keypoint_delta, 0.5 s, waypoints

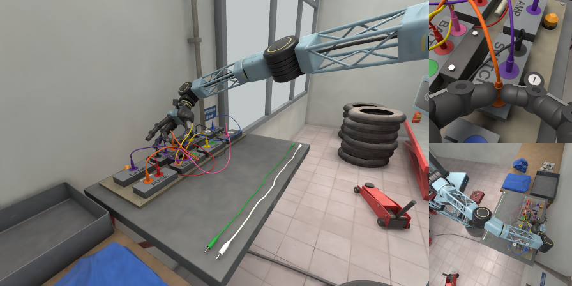R -188 314 772, -22 58 -79, -96 0 27, 2, tips 0 -15 159, 30 95 176, 0 10 161, -30 95 176. Base. Camera 378, -2 39 92, 100 5 0

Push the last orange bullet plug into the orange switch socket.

R501513500495499501504499498t500523484i500500500m500466473r500500500 B500500500
